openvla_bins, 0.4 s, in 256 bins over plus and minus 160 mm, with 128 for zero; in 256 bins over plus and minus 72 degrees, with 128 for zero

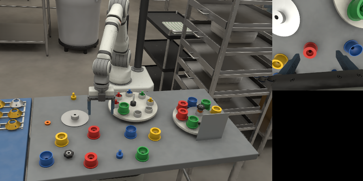R -165 99 1336, -7 89 44, 98 -1 18, 94. Base. Camera 912, 10 -85 -52

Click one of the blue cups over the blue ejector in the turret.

79 157 81 121 140 135 218 128 128 128
